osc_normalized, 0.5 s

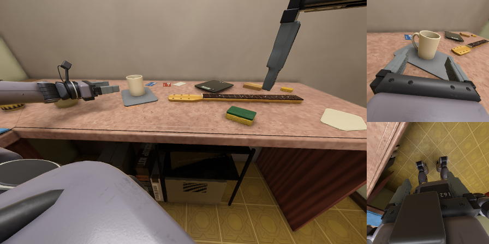R 341 21 475, 0 0 -100, 0 -100 0, 94. L 349 675 346, 99 -1 -13, -1 -100 0, 94. Camera 127 57 519, 65 53 -55, 64 -77 0

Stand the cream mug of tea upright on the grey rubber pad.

done
